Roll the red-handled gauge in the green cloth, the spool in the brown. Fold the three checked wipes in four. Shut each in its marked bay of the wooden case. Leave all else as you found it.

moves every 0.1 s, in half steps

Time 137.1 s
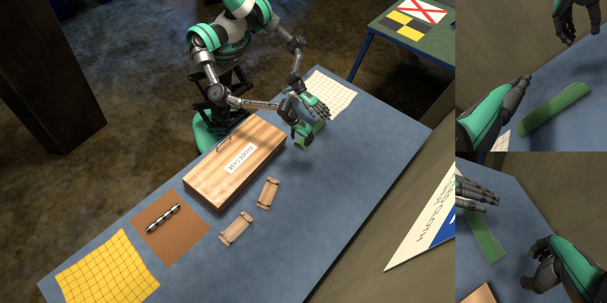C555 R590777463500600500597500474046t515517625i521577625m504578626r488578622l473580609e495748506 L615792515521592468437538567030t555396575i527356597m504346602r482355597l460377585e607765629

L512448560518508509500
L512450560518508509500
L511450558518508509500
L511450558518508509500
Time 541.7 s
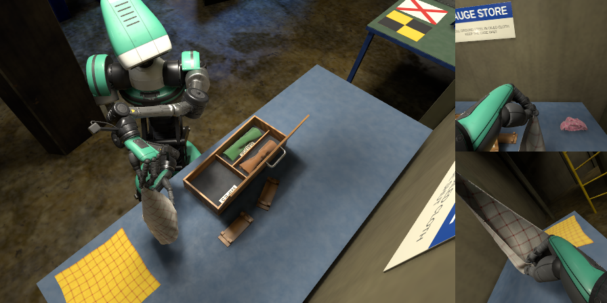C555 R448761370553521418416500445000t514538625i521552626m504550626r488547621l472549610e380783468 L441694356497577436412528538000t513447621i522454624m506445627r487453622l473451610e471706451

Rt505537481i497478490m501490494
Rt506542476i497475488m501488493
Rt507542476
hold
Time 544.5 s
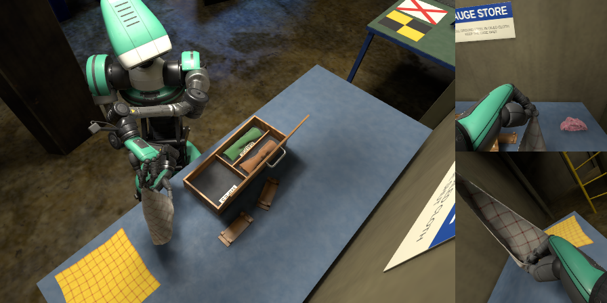C555 R448761370553521418416500445000t515542624i522549625m507550626r488547621l472549610e378782465 L441694356497577436412528538000t512447621i522455624m506444627r487453622l473451610e471706451

hold
hold
hold
hold
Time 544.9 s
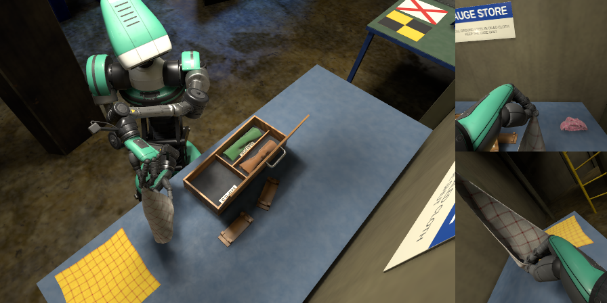C555 R448761370553521418416500445000t515542624i522549625m507550626r488547621l472549610e378782465 L441694356497577436412528538000t512447621i522455624m506444627r487453622l473451610e471706451

hold
hold
hold
hold
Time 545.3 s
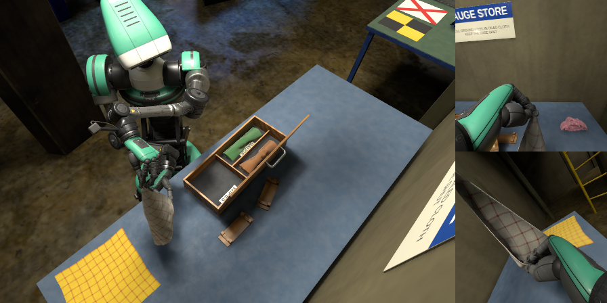C555 R448761370553521418416500445000t515542624i522549625m507550626r488547621l472549610e378782465 L441694356497577436412528538000t512447621i522455624m506444627r487453622l473451610e471706451

hold
hold
hold
hold
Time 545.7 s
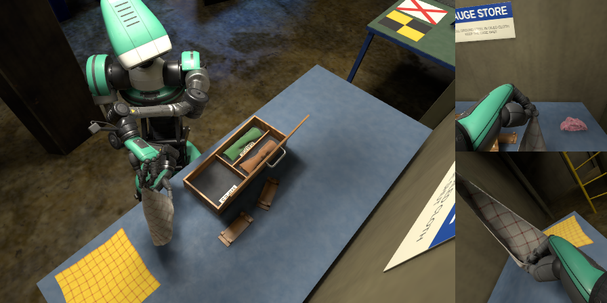C555 R448761370553521418416500445000t515542624i522549625m507550626r488547621l472549610e378782465 L441694356497577436412528538000t512447621i522455624m506444627r487453622l473451610e471706451

hold
hold
hold
hold
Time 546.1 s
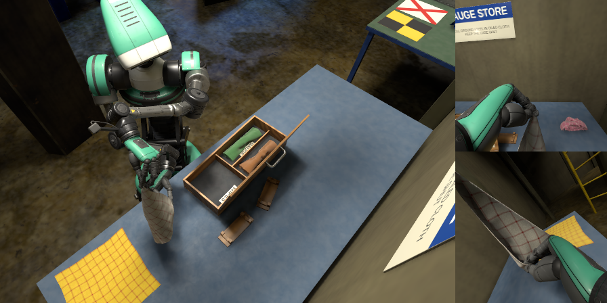C555 R448761370553521418416500445000t515542624i522549625m507550626r488547621l472549610e378782465 L441694356497577436412528538000t512447621i522455624m506444627r487453622l473451610e471706451

hold
hold
hold
R498498504
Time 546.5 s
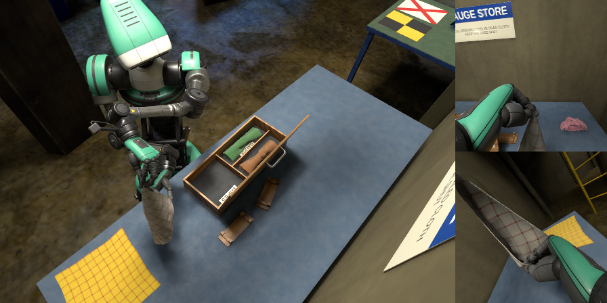C555 R448761370553521418416500445000t515542624i522549625m507550626r488547621l472549610e378782465 L441694356497577436412528538000t512447621i522455624m506444627r487453622l473451610e471706451

R495496507501498502500e485498491 L501498502501500502500
R490494513503496503500e474498487 L504498502503502503500
R485492517504492505500e466500489 L507498502504502502500
R482490525507488505500e456502490 L510500502504504502500
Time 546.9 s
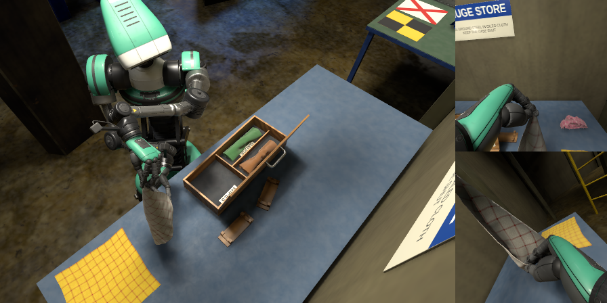C555 R446759373556524421419499442000t515542624i522549625m507550626r488547621l472549610e373782463 L442694356496578438412526539000t512447621i522455624m506444627r487453622l473451610e471706451

R477490532508486507500e447500486 L512500506505504503500
R472488535508486509500e447504492 L512502506507504505500
R471486537509484511500e452506498 L514502504507504505500
R472486538510484510500e454506501 L515504506507506505500
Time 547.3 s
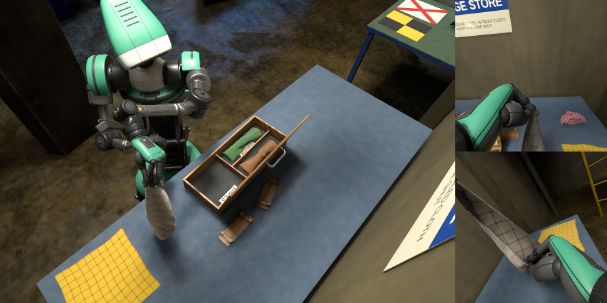C555 R441757381562532429425498434000t515542624i522549625m507550626r488547621l472549610e363783462 L444695357491580441412522543000t512447621i522455624m506444627r487453622l473451610e474707451

R472484538510482510500e449496495 L515504506507506505500
R472484538508482509500e443488487 L517504505507506505500
R471482537508482509500e447486489 L514506504507506505500
R472484535510484510500e458492496 L514508504508506504500
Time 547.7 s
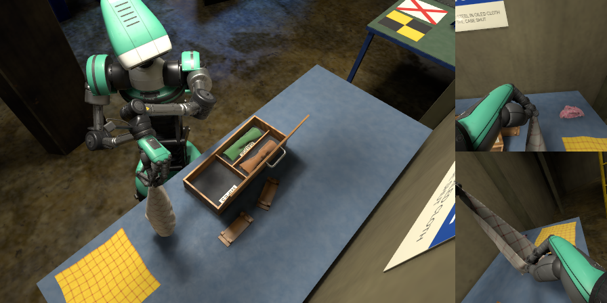C555 R435755389568540439434498425000t515543624i522549625m508551626r488547621l472549610e352781460 L447696358486583446414517548000t512447621i522455624m506444627r487453622l473451610e478708451

R472480533510484510500e465492498 L517506505508504504500
R472480533510484510500 L515508506507504505500
R474478531509482511500 L515510506507504505500
R475478530509482511500 L517512505507506505500
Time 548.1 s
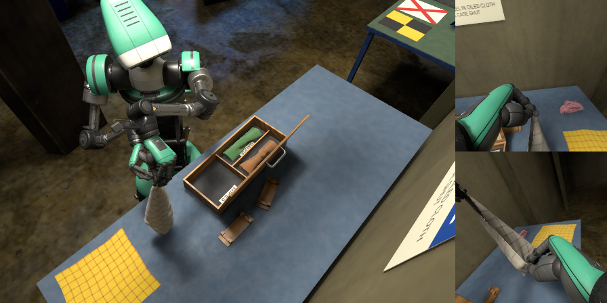C555 R430751396572549450443499418000t515543624i522549625m508551626r488547621l472549610e345780459 L450698360481585450415511551000t512447621i522455624m506444627r487453622l473451610e481709451

R476478527510482510500 L515512503507506505500
R476476527509484508500 L515512503507506505500
R477474526509484508500i496477488 L515512506509504505500
R479474525509482511500 L515516506509504505500
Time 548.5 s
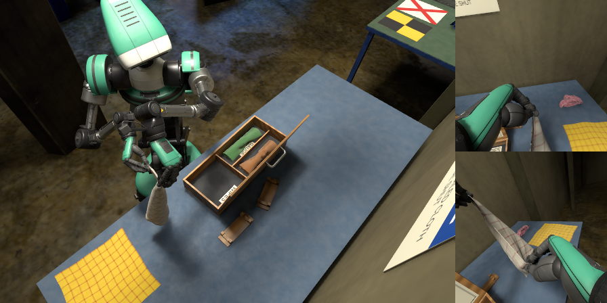C555 R425746402573556462453501412000t515543624i522550625m507551626r488547621l472549610e341777458 L453701361477587456416505555000t512447621i522455624m507444627r487453622l473451610e484711452

R480474524509482511500 L517516505507506505500
R481472521509482511500t506538478e486476483 L515518503507506505500
R482472519510484510500 L515516503507504505500
R484470518510484510500 L514518504507504505500
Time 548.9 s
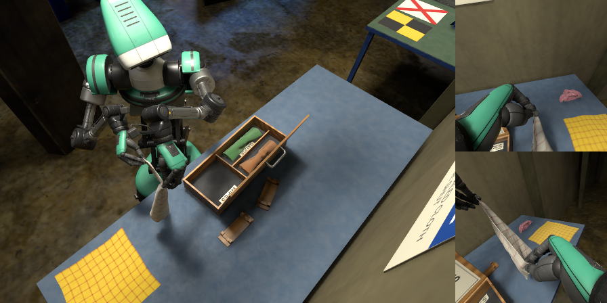C555 R421741407573564475464504407000t515543624i522550626m507551626r488547621l472549610e339773455 L456705362472588461418500558000t512447621i522455624m507444627r487453622l473451610e487713452

R485472517510482510500 L517520505507506505500
R486470514510482510500 L517520505507506505500
R487470513508482509500 L517522505507506505500
R489470512508482509500e490462478 L515522503508504504500
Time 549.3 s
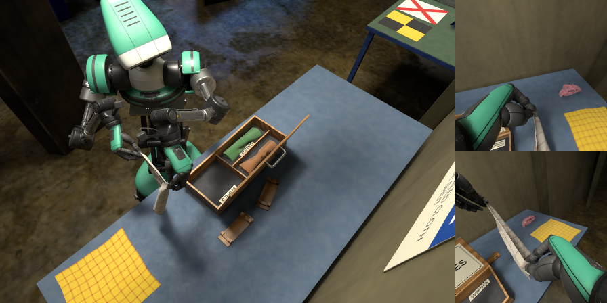C555 R418735410571569488476508403000t515543624i522550626m507551626r488547621l472549610e340768451 L459710363467588466421494561000t512447621i522455624m507444627r487453622l473451610e491716452

R490472510509482511500e478450476 L515522503508504504500
R491472508510484510500e477444478 L515524503507504505500
R495470507510484510500e479444481 L517526505507506505500
R498470504509482508500e481444482 L517528505507506505500
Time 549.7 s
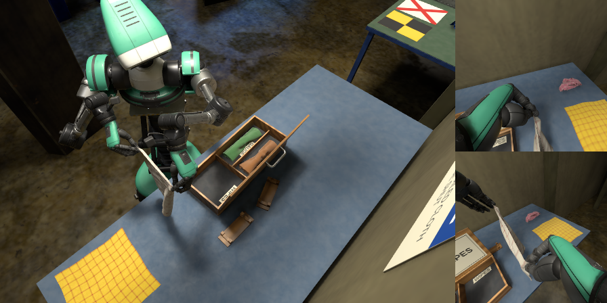C555 R417730412566575501486514402000t515543624i522550626m507551625r488547621l472549610e336757447 L462715364463589472424488563000t512447621i522455624m507444627r487453622l473451610e494719453

R498472501508482509500e485446484 L517526505507506505500
R499476498508484509500e491452486 L514526504507504505500
R500476497509486508500e497458487 L513524503507504505500
R502480499508488507500e498464491 L511522501505504503500
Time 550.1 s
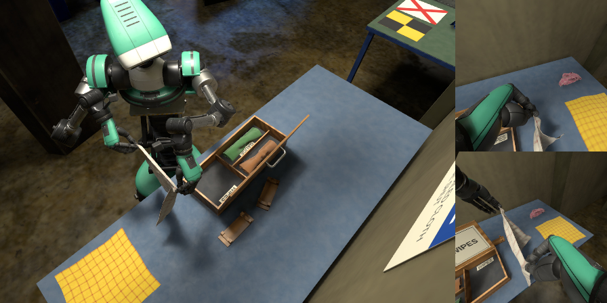C555 R417725412561578513496519402000t515543624i522550626m507551625r488547621l472549610e334747444 L464720365459589477426483565000t512447621i522455624m507444627r487453622l473451610e497723454

R502486499504490505500e496472495 L510518502
R500490500503492503500e493478498 L507510502503502500500
R500494500e492484499 L504508502
Re494490499
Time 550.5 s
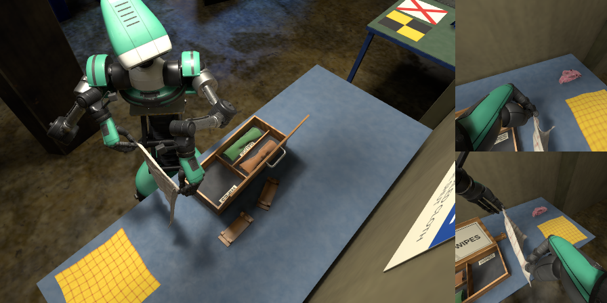C555 R417723412559579517499521402000t515543624i522551626m507551625r488547621l472549610e333742443 L465723365459589480427481566000t512447621i521456623m507444627r487453622l473451610e498724454

hold
R498500501500500500500
hold
hold
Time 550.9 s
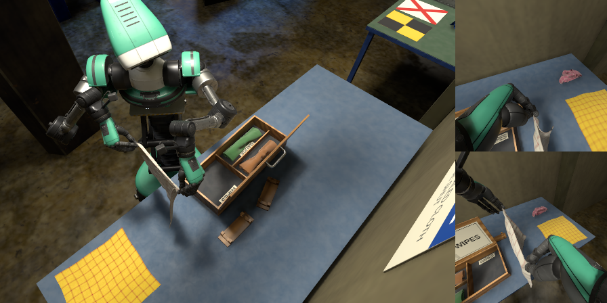C555 R417723412559579517500521402000t515543624i522551626m507551625r488547621l472549610e332742443 L465723365459589480427481566000t512447621i521456623m507444627r487453622l473451610e498725454

hold
hold
hold
hold
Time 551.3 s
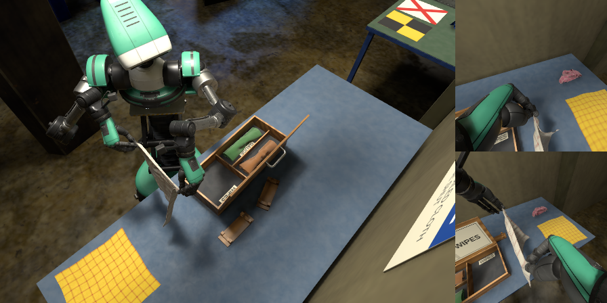C555 R417723412559579517499521402000t515543624i522551626m507551625r488547621l472549610e332742443 L465723365459589480427481566000t512447621i521456623m507444627r487453622l473451610e498725454

hold
hold
hold
hold
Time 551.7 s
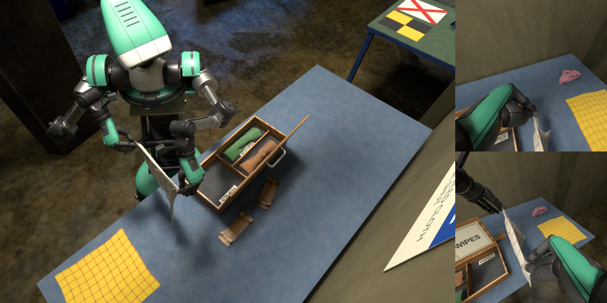C555 R417723412559579517499521402000t515543624i522551626m507551625r488547621l472549610e332742443 L465723365459589480427481566000t512447621i521456623m507444627r487453622l473451610e498725454

hold
hold
hold
hold
